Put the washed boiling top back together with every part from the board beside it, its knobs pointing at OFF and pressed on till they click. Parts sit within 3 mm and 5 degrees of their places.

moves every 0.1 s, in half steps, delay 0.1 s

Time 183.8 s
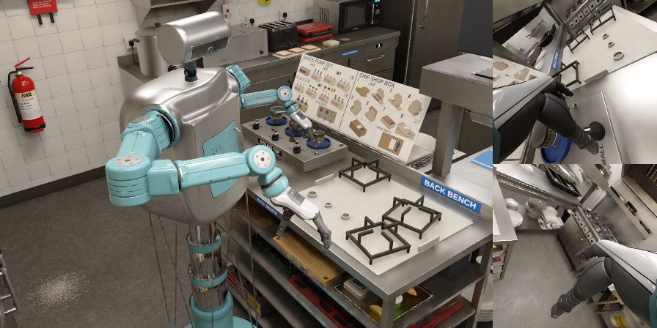C528 R526671475500600500589500454096t515488623i521606624m504606625e434619463 L552720707500600500418500557071t515512623i516394624m506457577e466671704

L504490486500502500500t500492502i499514502
L510482469500504500500t500487501i500516501
L517482446500508500500t500487501i500511500e509494507
L524486424500510500500t500490500i500503500
L528490407500512500500t500501500i500502500
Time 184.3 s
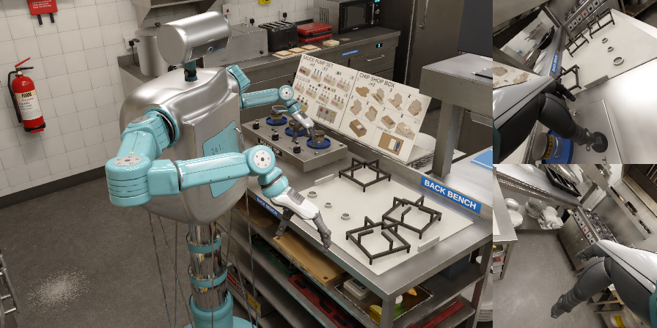C528 R526671475500600500589500454096t515488623i521606624m504606625e434619463 L554717701500600500420500560050t515499625i515412625m506456574e467670705

L531492399498512500500t500497500i500508500m500500499
L531496397498514500500i500502500m500500501
L532498395498514498500t500498500i500499500m500500501
L532500395500514500500t500498500
L532500395500514500500t500501500i500501500
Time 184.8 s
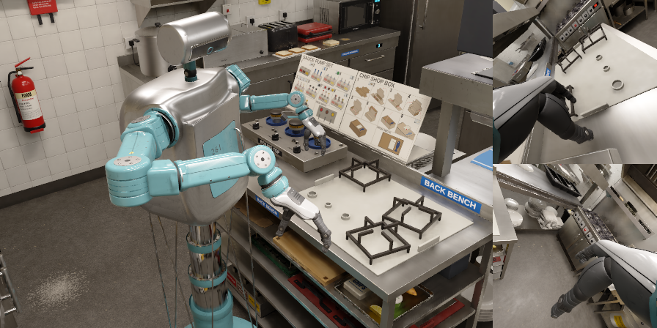C528 R526671475500600500589500454096t515488623i521606624m504606625e434619463 L562716675500600500427500568044t515495625i515415626m506456574e476672706

L534500395498514500500t500495500i500507500m500500498
L532502395498514500500t500500499i500499500m500500499
L531502397498514500500t500499500i501500500
L531504397498512500500i500496500m500500501
L531504397498512500500t500499500e576520457
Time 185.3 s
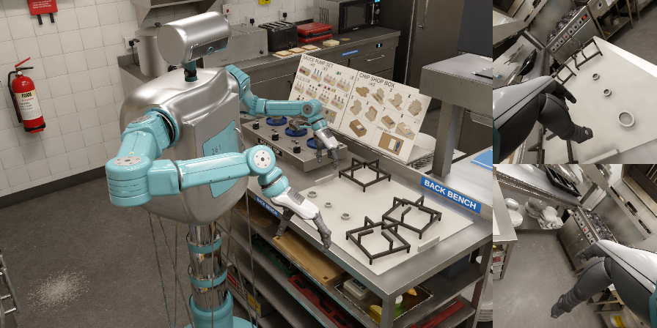C528 R526671475500600500589500454096t515488623i521606624m504606625e434619463 L570716647500600500436500577042t515493624i515416626m506456574e496674703

L532504395498514498500e574526445
L532506395498514498500e571530437
L532508395500514500500e568530428
L532506395500514500500e563528419
L532506395498514500500
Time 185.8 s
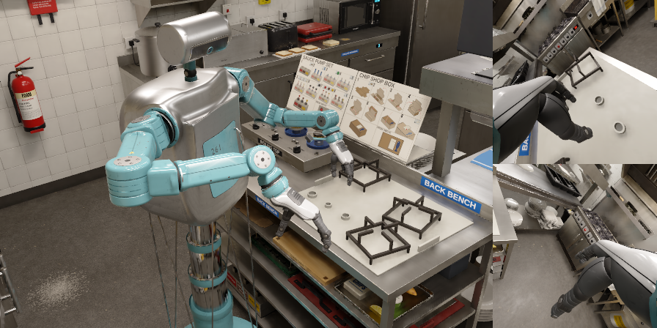C528 R526671475500600500589500454096t515488623i521606624m504606625e434619463 L580718617500600500447500585042t515492625i515414626m506456574e519682684

L532508395498514500500
L532508395498514500500
L532510395498514498500
L531512399500512498500
L528512409500510500500
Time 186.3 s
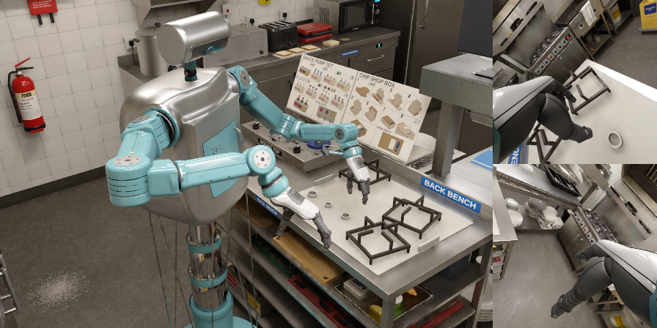C528 R526671475500600500589500454096t515488623i521606624m504606625e434619463 L587720592500600500458500591042t515492625i515414626m506456574e530685665

L524512420498510500500
L518512442498508498500
L511512463
L504508482500502500500
hold
